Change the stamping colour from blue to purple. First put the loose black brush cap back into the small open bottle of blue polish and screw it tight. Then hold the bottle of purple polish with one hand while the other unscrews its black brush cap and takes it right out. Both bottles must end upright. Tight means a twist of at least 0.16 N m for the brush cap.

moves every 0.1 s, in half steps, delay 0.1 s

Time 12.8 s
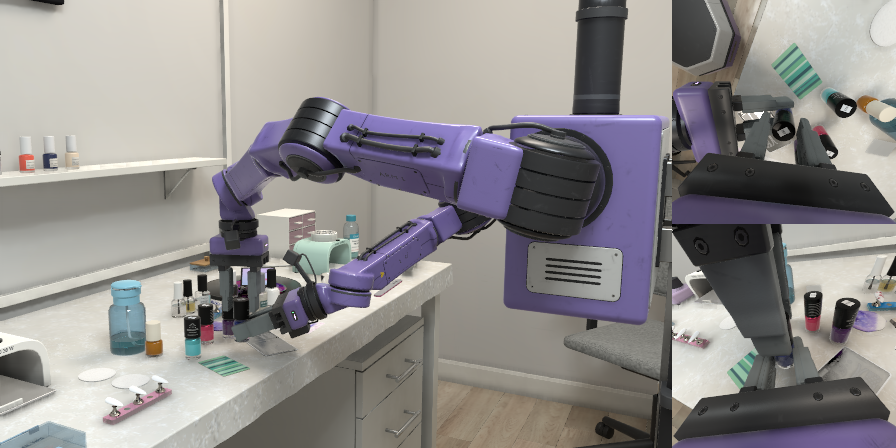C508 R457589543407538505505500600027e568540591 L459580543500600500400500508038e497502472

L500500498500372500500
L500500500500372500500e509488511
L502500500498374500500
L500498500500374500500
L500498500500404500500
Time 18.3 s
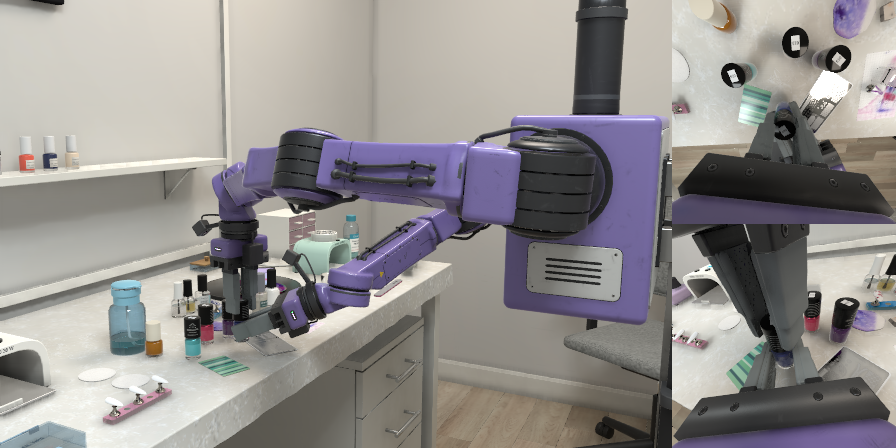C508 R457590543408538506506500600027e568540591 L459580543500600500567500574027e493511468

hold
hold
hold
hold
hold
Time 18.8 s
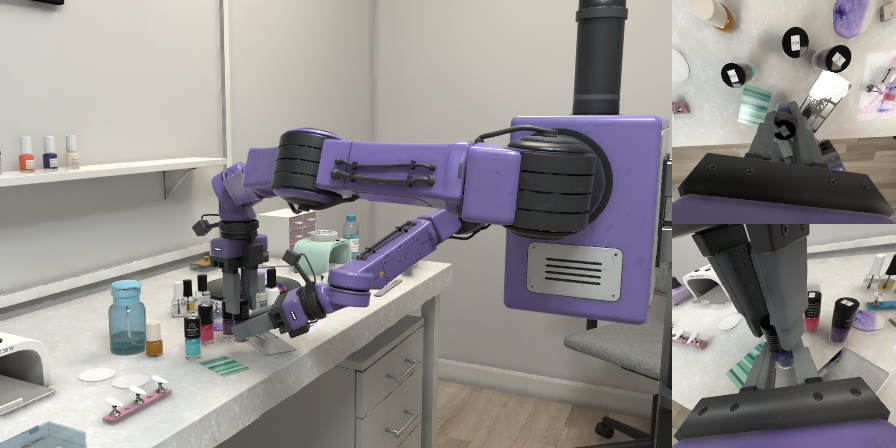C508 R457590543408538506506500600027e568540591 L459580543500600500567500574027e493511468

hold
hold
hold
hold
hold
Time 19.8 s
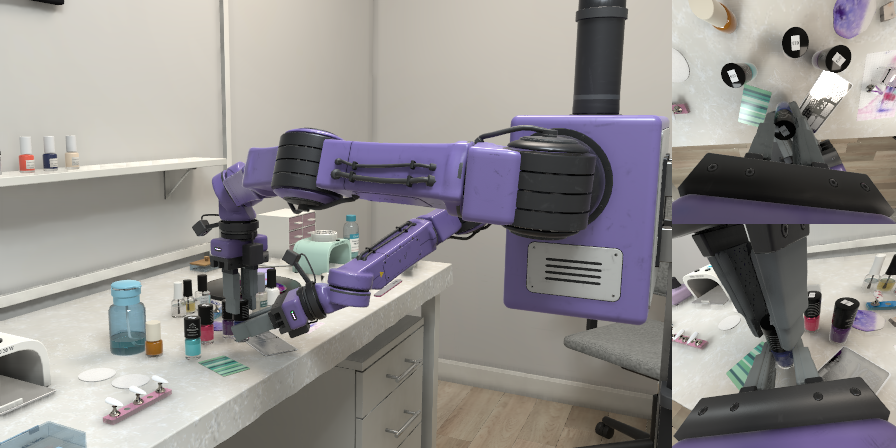C508 R457590543408538506506500600027e568540591 L459580543500600500567500574027e493511468

hold
hold
hold
L502496500
L502480500
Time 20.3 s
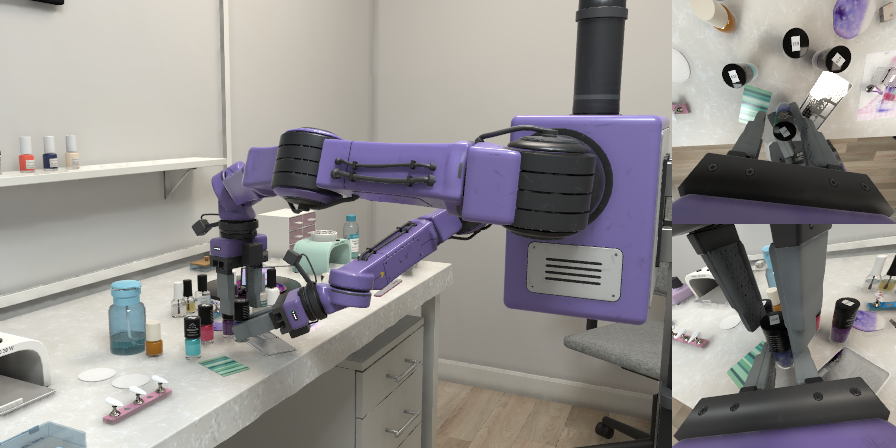C508 R457590543407538505505500600027e568540591 L459580543500600500567500574050e493511468

L500464500
L500452500
R496500506 L500452500
R480502523 L502460500
R467510538 L500472500
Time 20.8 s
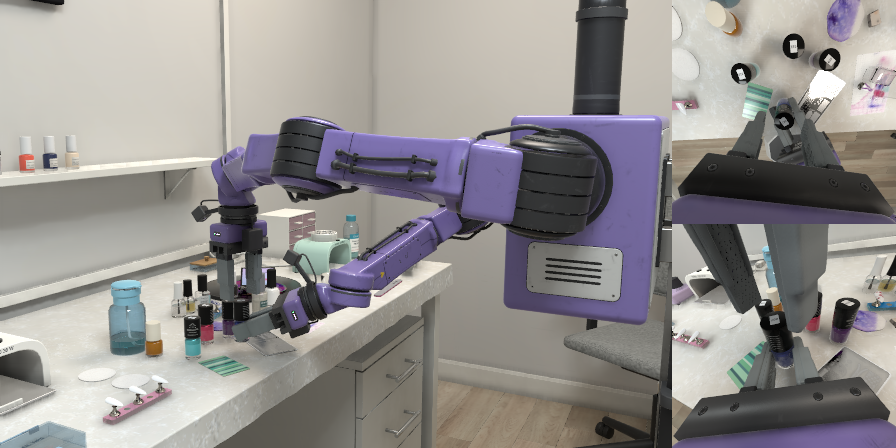C508 R457589543407537505505500600027e568540591 L459573543500600500567500575050e493507467

R465522540 L500486500
R476532528
R489530513
R496522506
R500512500
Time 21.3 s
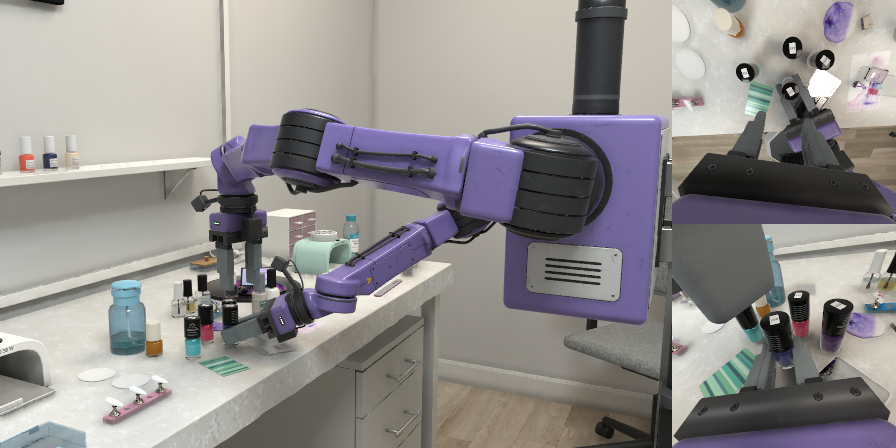C508 R451594550407538505505500600027e567542589 L459569543500600500567500574050e493505467

hold
hold
R500500500500500500523
hold
hold
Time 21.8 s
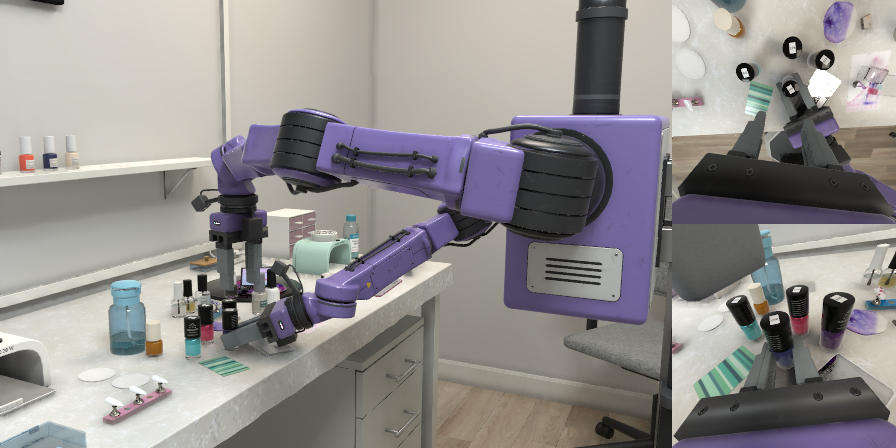C508 R451596550407537505505500600029e567543588 L459569543500600500567500574050e493505467

hold
R502500500 L502498500500502500500
R520496499 L506498504500512500500
R544490499 L513500509500526500500
R564484504 L517500513500536500500e502512506
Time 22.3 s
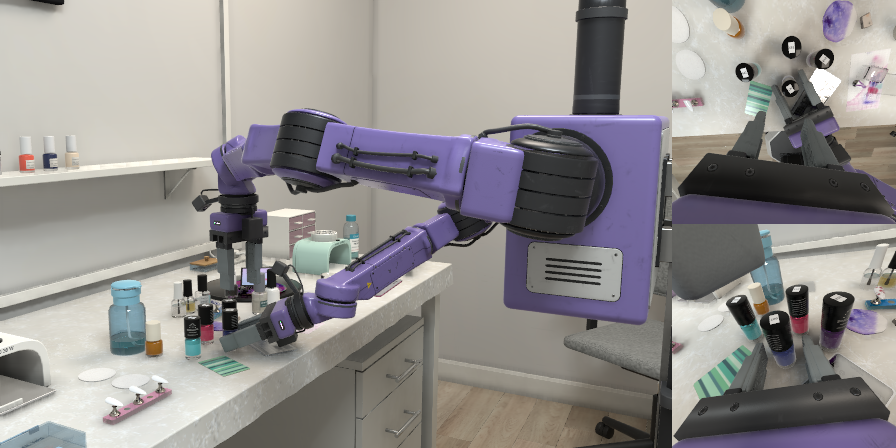C508 R451596550407537505505500600050e568543589 L459569543500600500568500573050e493505467

R571480515 L519500513500540500500
R556478540 L515500511500542500500
R532480566 L513500509500542500500
R511484577 L511500509500542500500
R503486570 L511500509500540500500
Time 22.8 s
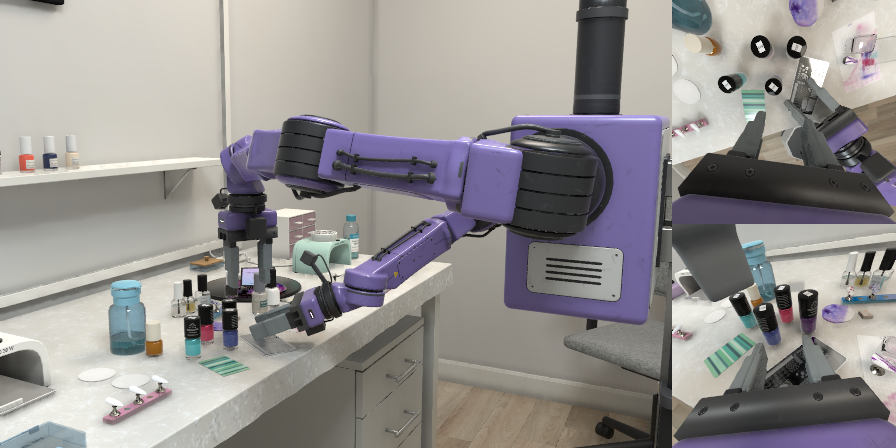C508 R464592556407537505505500600050e578540599 L463569546500600500587500549050e494507468

R501490546 L511500509500540500500
L513500509500540500500
L513500509500540500500
L515500511500540500500
L519502513500538500500
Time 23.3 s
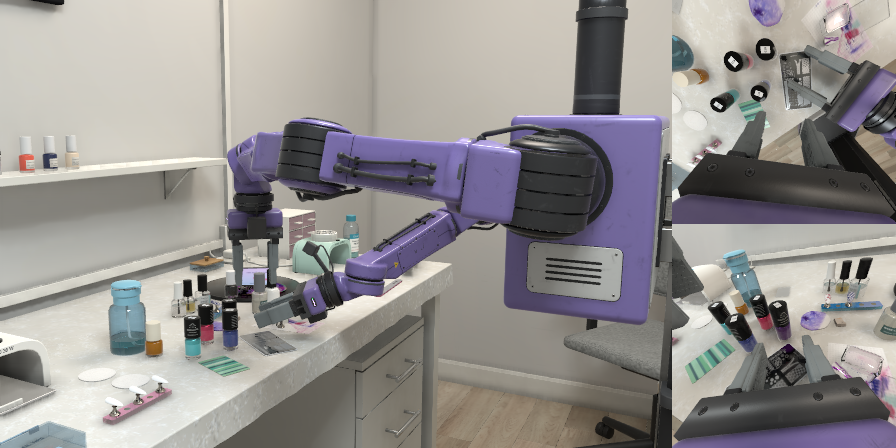C508 R464590566407537505505500600050e582537603 L466569548500600500598500518050e495507470

L521504515500532500500
L517504511500520500500e503510508
L508502507e502510502
hold
hold
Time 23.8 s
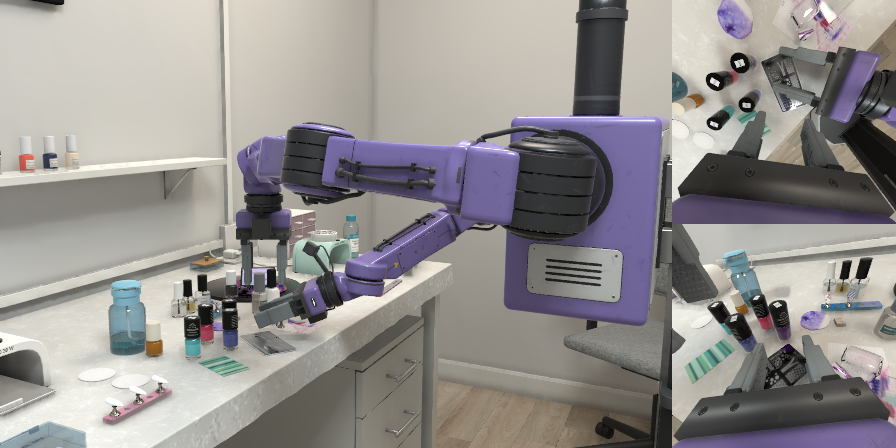C508 R465590566407537505505500600050e582537603 L469569551500600500600500497050e495509471

hold
R476508502
R450518503
R430526503
R428526501
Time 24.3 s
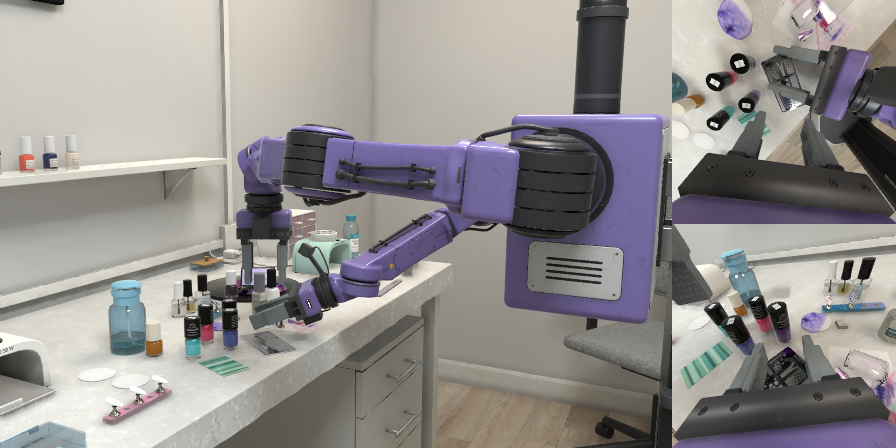C508 R461591566407537505505500600050e579538600 L469569551500600500600500497050e495509471

R440520502
R456514503
R476508502
hold
hold
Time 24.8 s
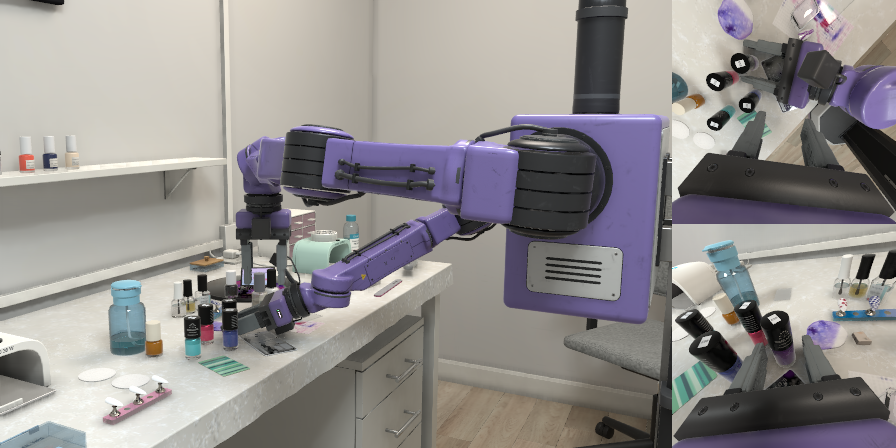C508 R448596567407537505505500600050e570541592 L469569551500600500600500497050e495509471

R500500500
hold
R500500500500500500472
hold
hold
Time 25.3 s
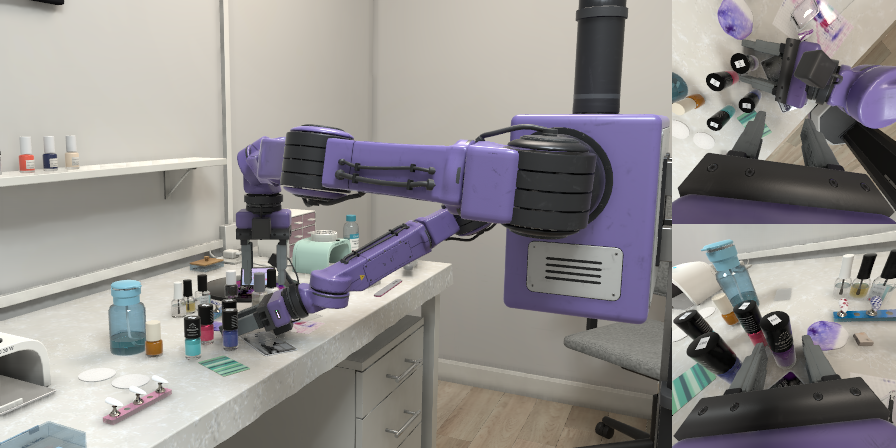C508 R448596567407537505505500600050e570541592 L469569551500600500600500497050e495509471

hold
R500496500
R502482500500500500494
R506464498
R524462494
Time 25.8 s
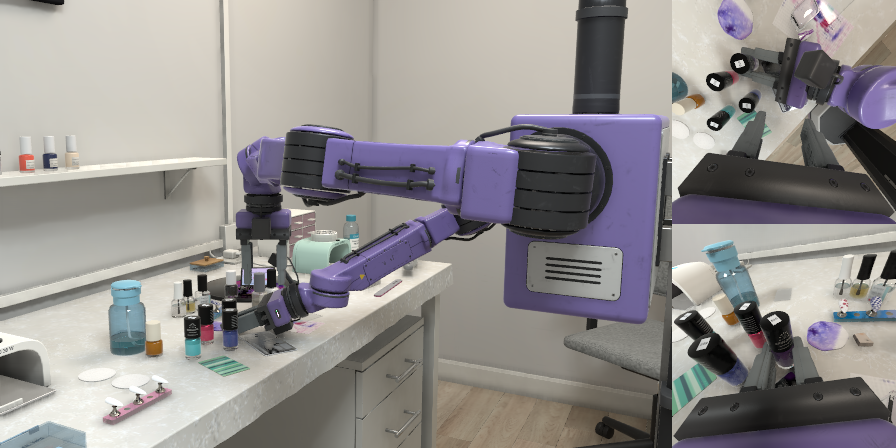C508 R448595567407537505505500600027e570541592 L469569551500600500600500497050e495509471

R547470487
R568486478e546498535
R574494469
R565500452
R546498441
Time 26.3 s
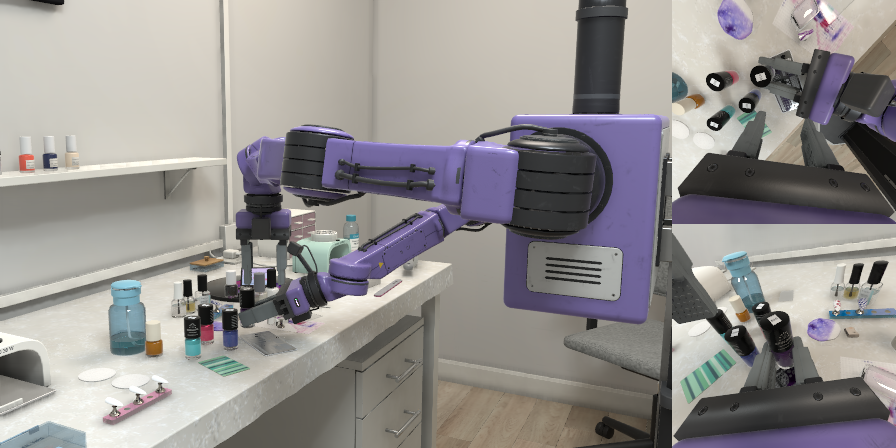C508 R459590563408538505505500600026e577537599 L469569551500600500600500497050e495509471

R532500438
R522500445
R514500467
hold
hold
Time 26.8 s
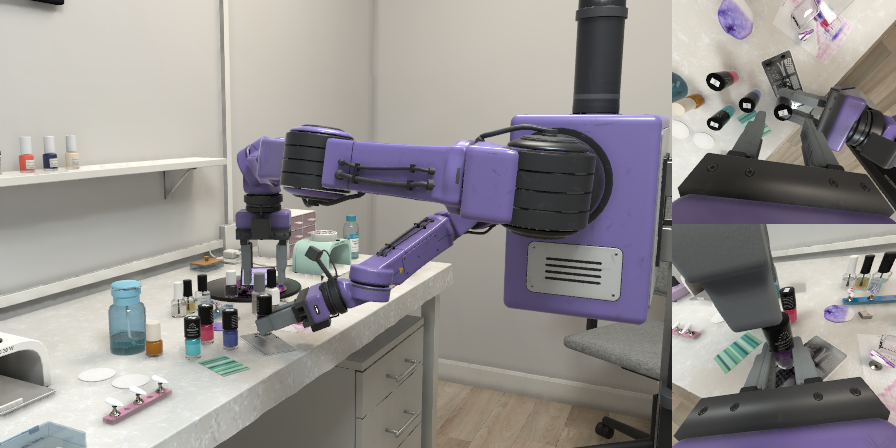C508 R466590552407538505505500600026e578539599 L469569551500600500600500497050e495509471

hold
L500524500
L500546500
L500558502
L500546502
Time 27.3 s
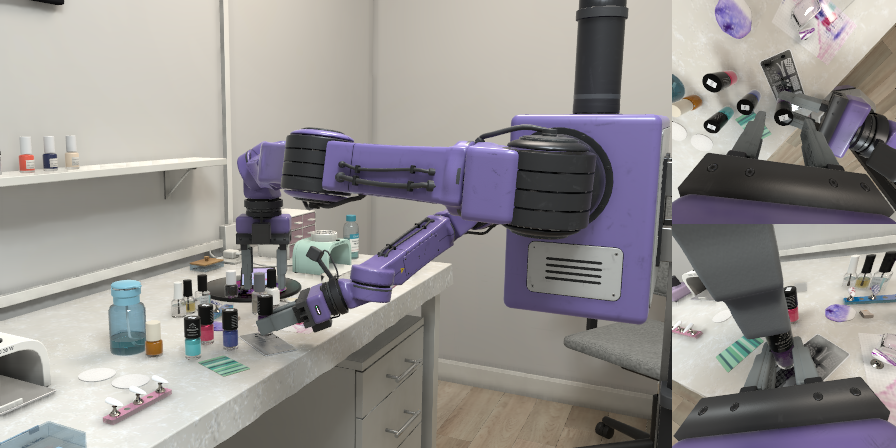C508 R467589551407537505505500600026e578539599 L469573551500600500600500497050e496511472

L502528502
hold
hold
hold
R500500500500500500490 L498500500500502500460
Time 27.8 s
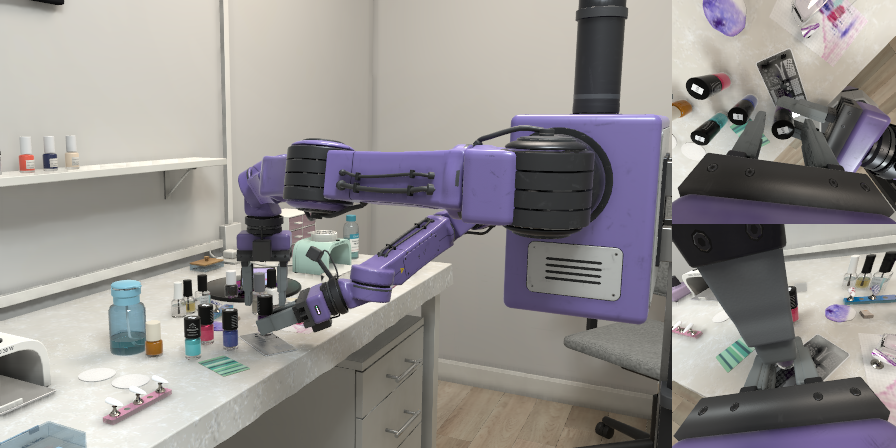C508 R467589551407537505505500600026e578539599 L469579551500600500600500497050e496514473

L500500500500502500460
L500500500500500500460
hold
L500500500500492500500
L500500500500454500500
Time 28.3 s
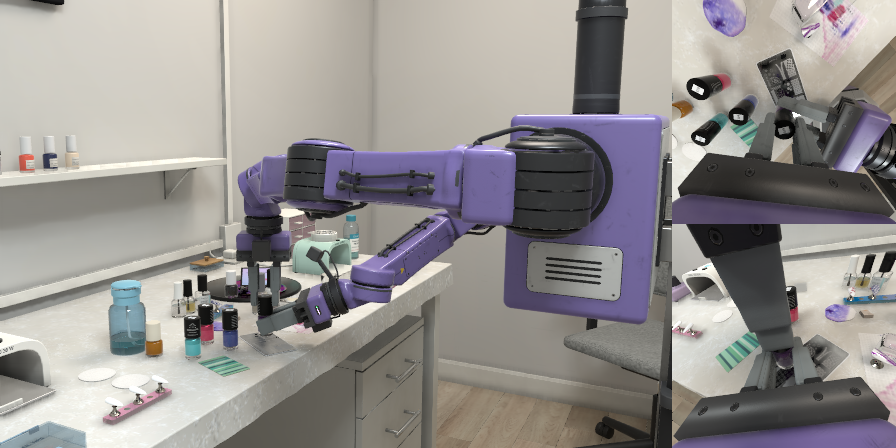C508 R467590551407537505505500600026e578539599 L469579551500600500600500497027e496514473

L502500500500410500500e500492500
L502498500500374500500
L502498500500364500500
L500500500500364500500
L500500500500366500500e504482504
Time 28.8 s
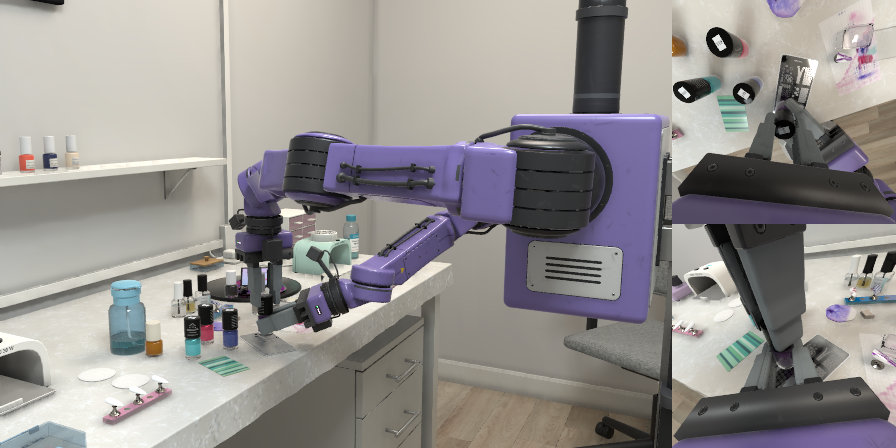C508 R467589551407537504505500600026e578539599 L469579551500600500581500559027e496511473

L500500500500368500500
L502498500498368500500
L502498498498368500500e506482506
L502498498498368500500
L500500498498368500500
